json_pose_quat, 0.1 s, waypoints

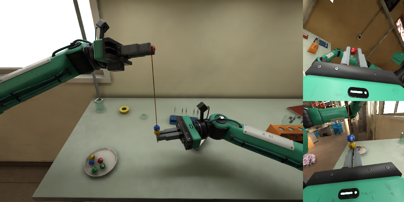R 472 -25 129, -18 98 -4, 98 18 4, 4. L 507 13 404, -26 -94 20, -82 33 47, 19. Base. Head 1 35. Camera 143 1 501, 82 1 -57, 1 -100 0
{"right": {"position": [0.472, -0.025, 0.129], "rotation": [0.523, -0.453, -0.561, -0.454], "gripper": 0.004}, "left": {"position": [0.507, 0.013, 0.404], "rotation": [0.714, 0.495, -0.393, 0.301], "gripper": 0.019}, "base": [0.000, 0.000, 0.000], "head": [0.010, 0.605]}

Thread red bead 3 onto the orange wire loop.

{"right": {"position": [0.473, -0.025, 0.128], "rotation": [0.523, -0.459, -0.557, -0.453], "gripper": 0.000}, "left": {"position": [0.506, 0.013, 0.401], "rotation": [0.713, 0.496, -0.395, 0.301], "gripper": 0.016}, "head": [0.012, 0.606]}
